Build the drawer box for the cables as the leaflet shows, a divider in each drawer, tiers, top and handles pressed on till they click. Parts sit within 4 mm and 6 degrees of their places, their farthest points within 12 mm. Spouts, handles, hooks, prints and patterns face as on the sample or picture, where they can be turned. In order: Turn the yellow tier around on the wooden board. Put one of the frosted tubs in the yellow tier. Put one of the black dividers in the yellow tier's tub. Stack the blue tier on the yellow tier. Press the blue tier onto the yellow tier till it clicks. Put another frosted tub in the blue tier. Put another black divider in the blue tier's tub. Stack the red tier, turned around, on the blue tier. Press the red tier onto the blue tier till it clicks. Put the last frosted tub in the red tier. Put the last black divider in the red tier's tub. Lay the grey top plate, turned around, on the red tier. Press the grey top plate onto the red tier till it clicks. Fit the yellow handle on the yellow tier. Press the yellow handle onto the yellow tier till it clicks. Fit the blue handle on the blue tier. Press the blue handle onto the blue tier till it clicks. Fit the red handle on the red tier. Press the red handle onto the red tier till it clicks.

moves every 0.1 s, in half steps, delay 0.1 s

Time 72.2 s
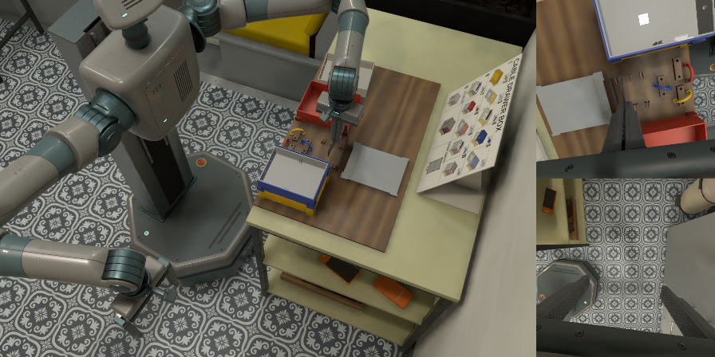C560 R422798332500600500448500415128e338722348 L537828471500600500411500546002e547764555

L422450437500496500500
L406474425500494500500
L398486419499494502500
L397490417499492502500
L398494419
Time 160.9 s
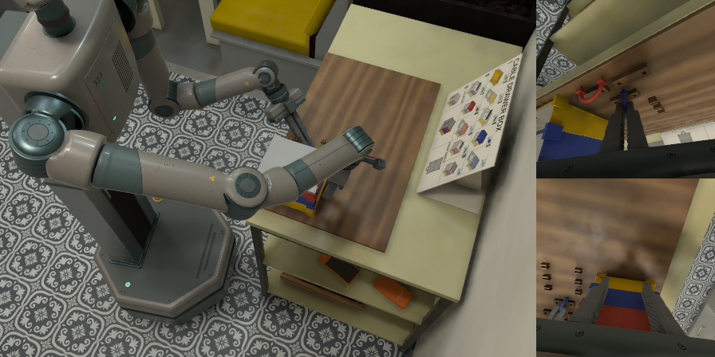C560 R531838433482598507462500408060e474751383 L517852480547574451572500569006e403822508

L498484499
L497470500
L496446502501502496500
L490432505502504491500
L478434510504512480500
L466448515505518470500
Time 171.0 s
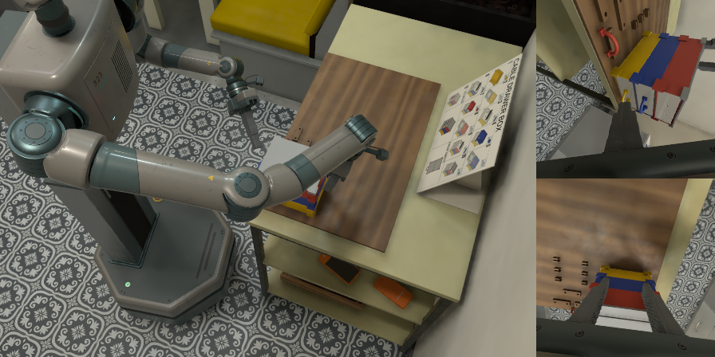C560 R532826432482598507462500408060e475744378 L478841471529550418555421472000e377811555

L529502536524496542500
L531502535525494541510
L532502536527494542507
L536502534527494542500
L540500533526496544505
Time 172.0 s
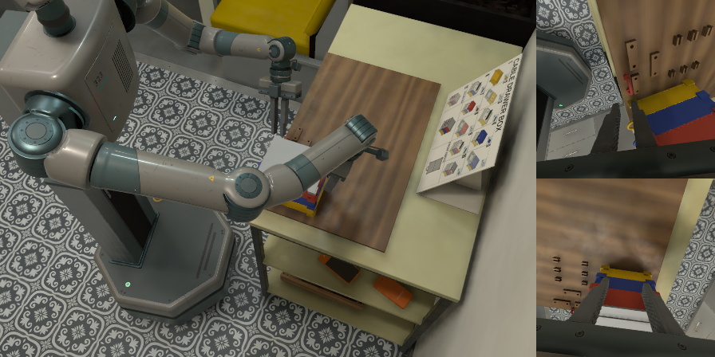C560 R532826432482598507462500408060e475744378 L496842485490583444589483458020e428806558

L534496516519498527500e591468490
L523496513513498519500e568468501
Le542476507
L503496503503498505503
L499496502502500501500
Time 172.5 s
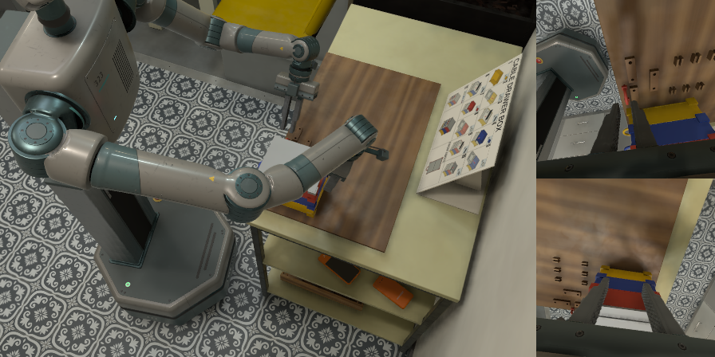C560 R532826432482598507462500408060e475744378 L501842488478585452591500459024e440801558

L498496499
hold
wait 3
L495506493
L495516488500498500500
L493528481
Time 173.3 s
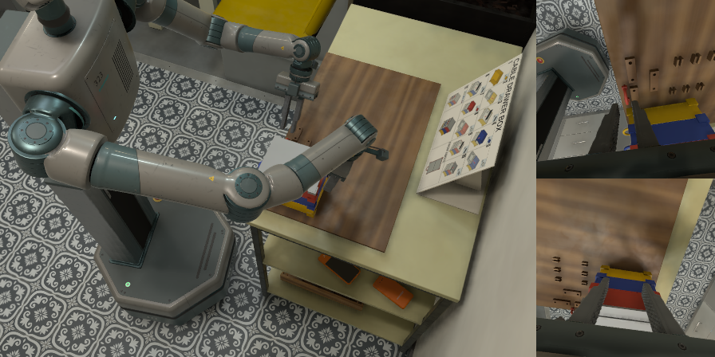C560 R532826432482598507462500408060e475744378 L501842488478585452591500459023e441801558

L493534478501496498500
L491536474
L490536475
L490532478
L490526484
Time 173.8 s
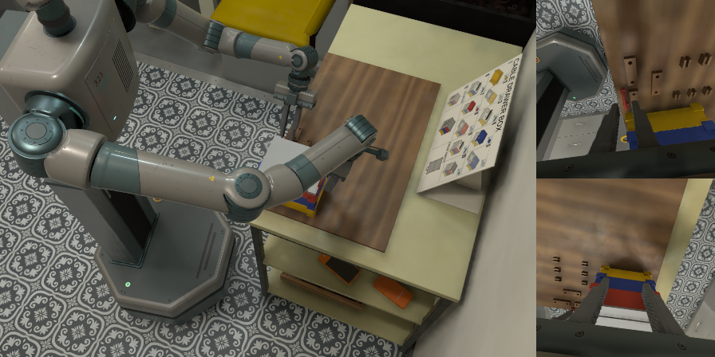C560 R532826432482598507462500408060e475744378 L500849483479585452592500460023e439804555

L494516489
L495506493500500500500
L497500497
L497498497500500500477
hold
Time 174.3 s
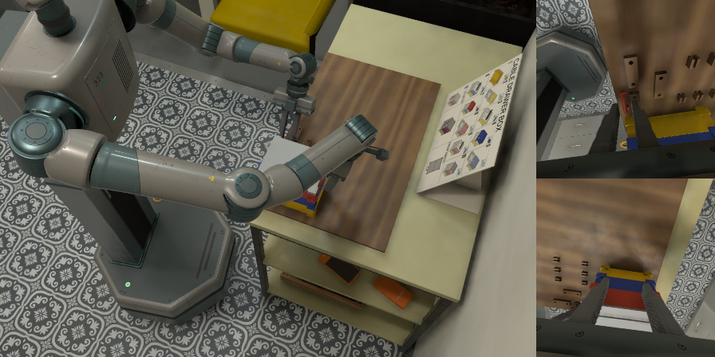C560 R532826432482598507462500408060e475744378 L499853481479585452592500461023e438805553

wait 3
L497498500
hold
hold
L498484499
L498470499
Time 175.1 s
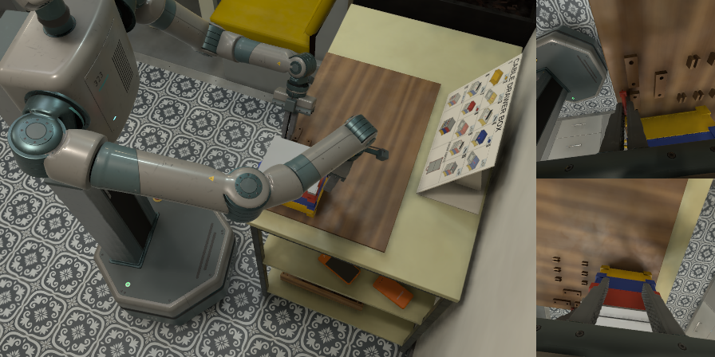C560 R532826432482598507462500408060e475744378 L499853481479585452592500461006e438805554

L497446500498500496500
L492434503497500492500e495496514
L481442510492500479500
L471460515487500467500
L464474519483500459500
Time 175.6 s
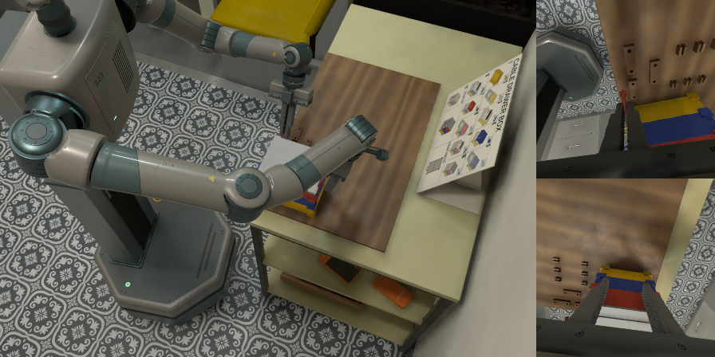C560 R532826432482598507462500408060e475744378 L498843482485585450592493461006e436804556

L462480520480500456500
L463480518480500456500
L464480511480500453500
L466480502480500453500
L466480494480500453500
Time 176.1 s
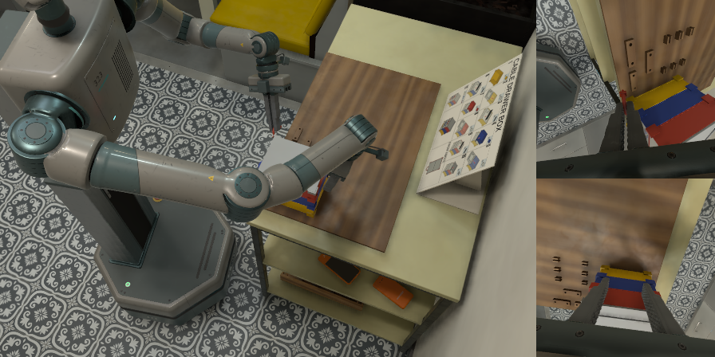C560 R532826432482598507462500408060e475744378 L490838486514577437583456465006e408805569

L466478484480500453500
L467476477480498453500
L468476469480498453500
L468476469481498454500
L468476467481500454500
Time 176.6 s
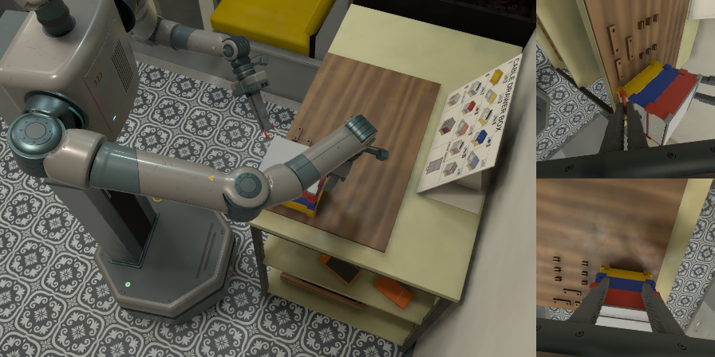C560 R532826432482598507462500408060e475744378 L484835482535561429566430472006e387805568

L468474467480500453500
L469474460480500453500
L468474451480498453500
L469474438480498453500
L468474430480498453500
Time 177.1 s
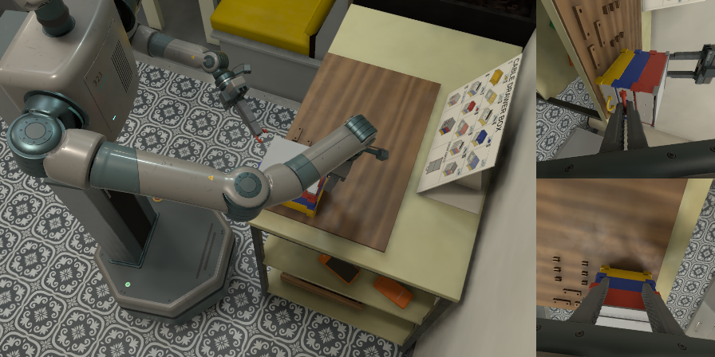C560 R532826432482598507462500408060e475744379 L478830474551536422539409484006e368804563

L470474425481500454500
L472476425483500456500e461520429
L484480427483500459500
L497486428485498463500
L512492444490498472500
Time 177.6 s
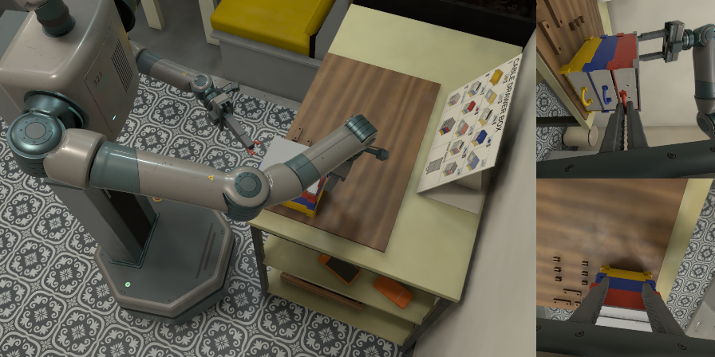C560 R532826432482598507462500408060e475744379 L473825460558508419509400497006e358806552

L522500460
L520504480
hold
hold
L498498499
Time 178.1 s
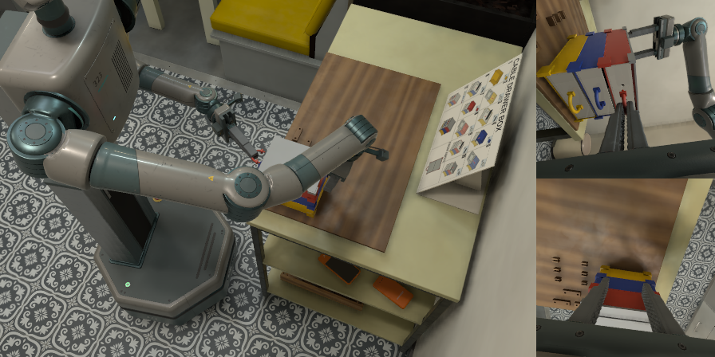C560 R532826432482598507462500408060e475744379 L477825453559500419500400500006e359811539

hold
hold
R496498499 L501498498498500499500
R494498500 L504498498498502496500
L507498495497502495500
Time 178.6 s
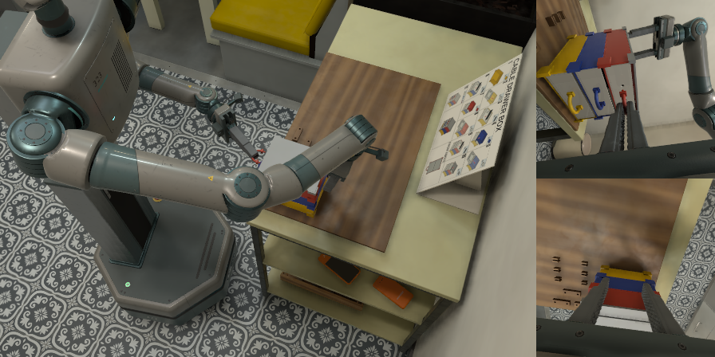C560 R531826432482598507462500408060e475744378 L477825453559499419499400501006e359811538

R492498501 L511498494
R492498501 L512498492
R489498501 L514498493
R490498502 L511498494
R489498501 L510498495
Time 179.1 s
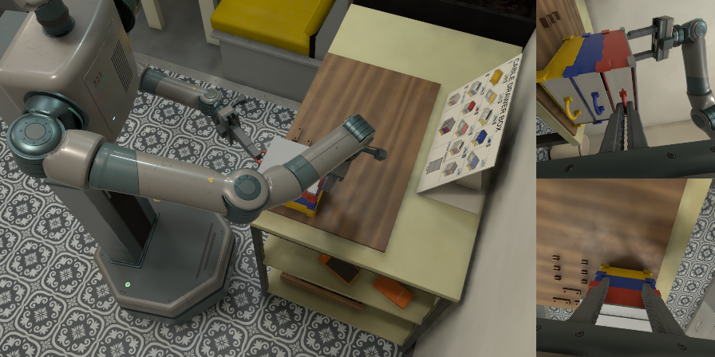C560 R530826432482598507462500408060e475744378 L480825452559497419497400502006e361813537

R492498501 L507498495
R492498501 L507498495
R492498501
hold
R493498499
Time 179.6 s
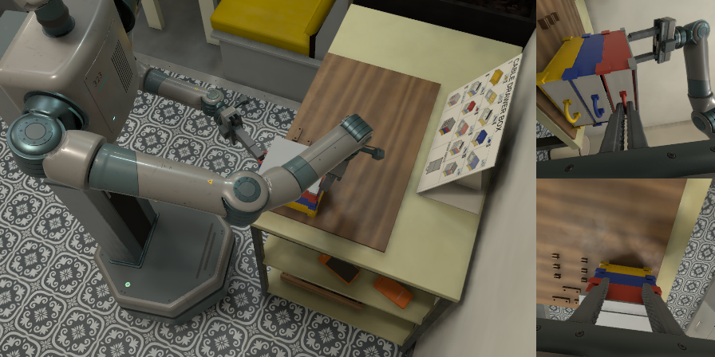C560 R529826433482598507462500408060e475745376 L481825451559497419498400502006e363813537

hold
hold
hold
L498498499500498497513
hold
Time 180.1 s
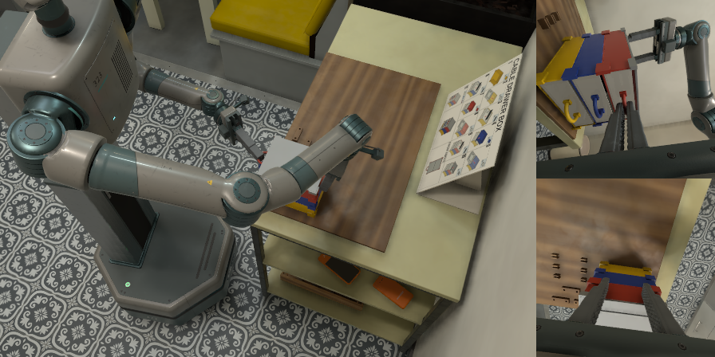C560 R529826433482598507462500408060e475745376 L481825451559497419498400502011e363813537

hold
L498498499500500500500
L492498503
L482498508
L471500515
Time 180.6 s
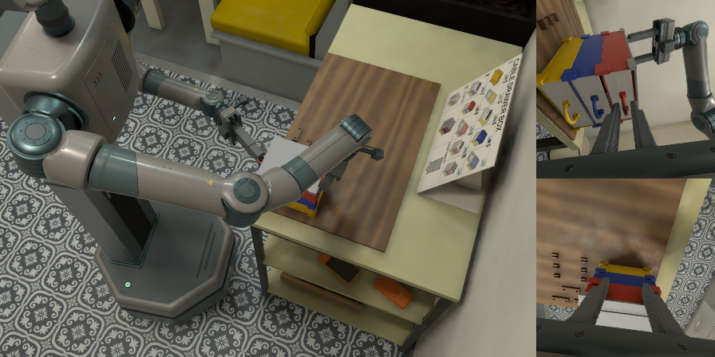C560 R529826433482598507462500408060e475745376 L481825451559497419497400502019e363813536

L466498518
L471498517
L482498511
L490500502500500500488
L495500490500502500500
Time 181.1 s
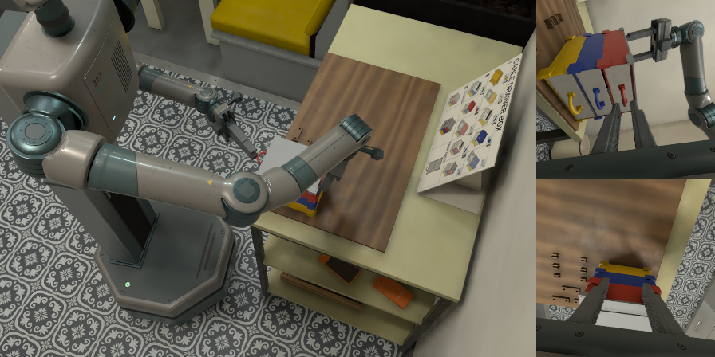C560 R529826433482598507462500408060e475745376 L476825454559497419497400502019e358811537

L499498486500502500483
L503498487
R494500500 L509498489
R489502504 L514498491
R481504507 L519500490
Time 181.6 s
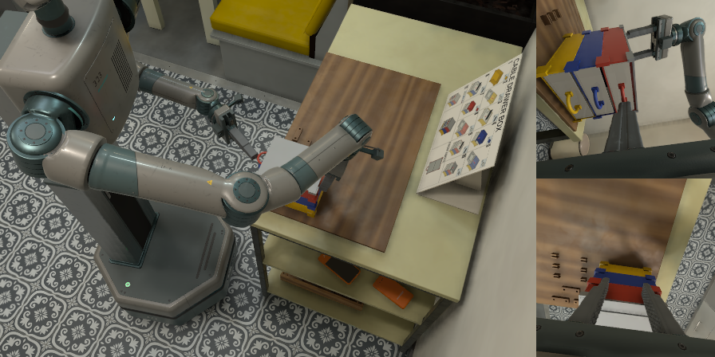C560 R529826432482598507462500408060e475745376 L477825452558497419497400502000e359812537

R470506510 L526498488
R463508515503498503500 L530498487
R459510520 L533498487
L533500487
R459508525
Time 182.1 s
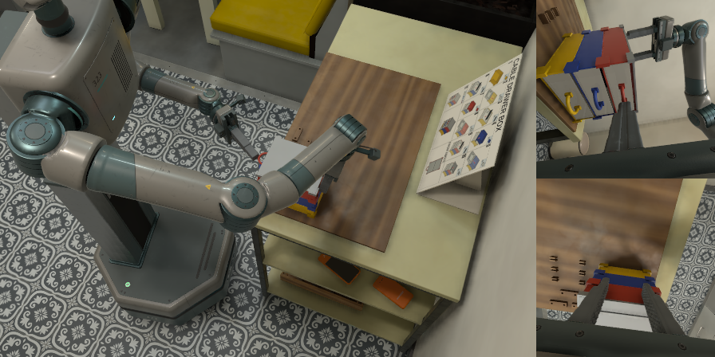C560 R529826431487599506461500408060e474745372 L477825452557497418497400502000e361812538

L533500487502496501500
hold
hold
hold
R469504520 L525500490
R477500517 L515500495
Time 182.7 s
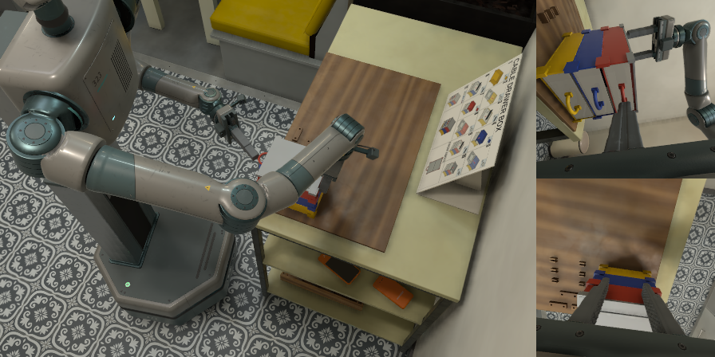C560 R529826431488599505461500408060e474745372 L477825452556497417497400502000e361812539

R487496512 L504500498
R496494507 L496500502
R506492500503498508500 L486500509
R515488489502500501500 L476498519500500500518e475490502
R528476474498502493500 L457492540500502500500
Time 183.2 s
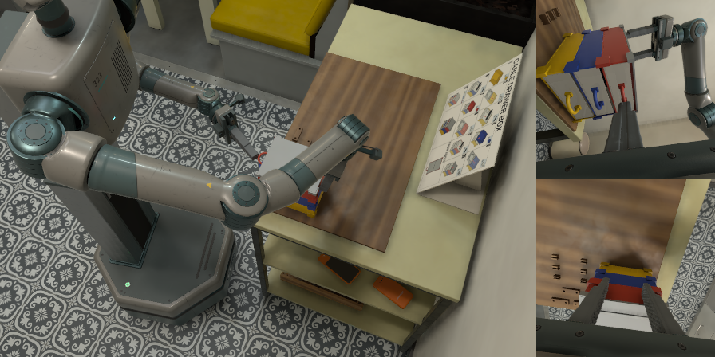C560 R529826432483598507462500408060e475745375 L477825452558497418497400502000e360812538

R534460461496502489500 L447484560500504500540
R521434452 L455470578500504500538
R501410450497500495500e499444443 L474460587498502499527
R487394448 L491460574
R478390449 L496470553
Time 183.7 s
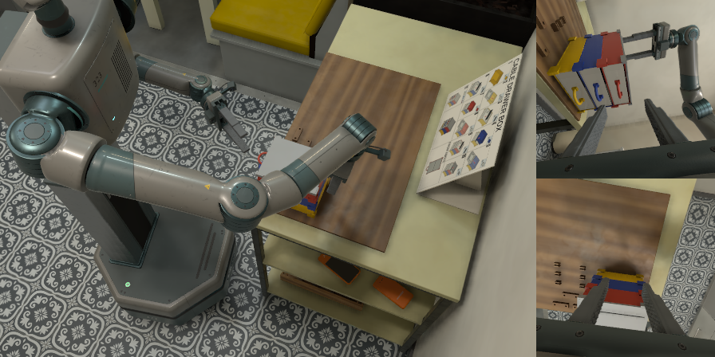C560 R534815424489599505461501408060e475736366 L469821467556497417498400502070e351804548

R477398450 L499480528
R480408456
R484430467
R489452477
R494474489
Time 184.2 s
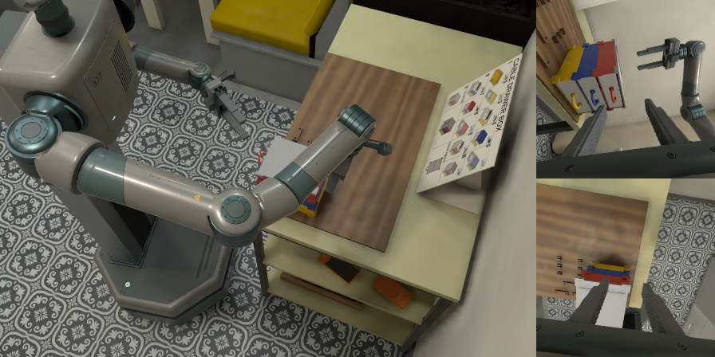C560 R530797416489599505461500408060e473729357 L469818472556497417497400502070e351803551

R495488493
hold
hold
R497498500
hold
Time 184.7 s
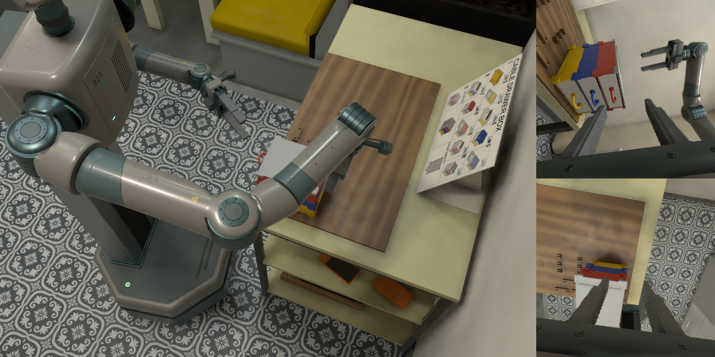C560 R530794415489599505461500408060e473727355 L469818472556497417497400502070e351803551

hold
hold
hold
hold
hold
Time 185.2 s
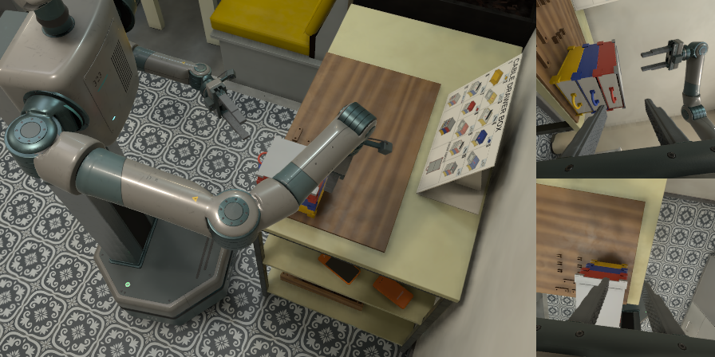C560 R530794415488599505461500408060e473727356 L469818472556497417497400502070e351803551

L497498500
hold
hold
R498498499
hold
hold
hold
R497498500
done
